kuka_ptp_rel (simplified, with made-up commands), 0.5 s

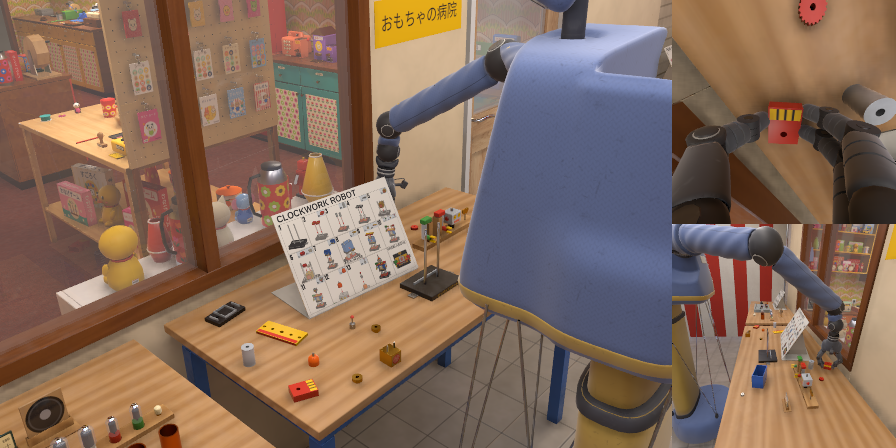R joints 86 46 -122 67 -50 14 -31, 872 -524 33, 7 11 -99, -84 55 0, 38, tips 0 -30 176, 15 31 178, -15 31 178. Torso joints 873. Base. Camera -388 1111 1000, 60 -68 -42, -76 -65 -5

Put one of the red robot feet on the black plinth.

PTP_REL {A1 9.13, A2 4.83, A3 3.16, A4 9.03, A5 -10.27, A6 -2.77, A7 10.57}
GRIP(23.5)
SET_torso({t1 -2.0})
